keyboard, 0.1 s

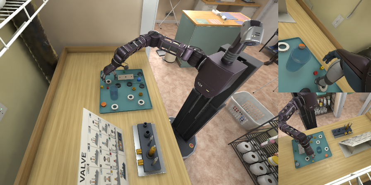R -138 617 624, 0 100 1, -93 1 -38, 53, tips 13 6 105, 20 72 105, 5 72 105, -9 34 56, -18 33 50. Base. Camera 723, 7 76 65, 100 -9 0

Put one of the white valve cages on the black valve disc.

> a7 f12 w17 e2
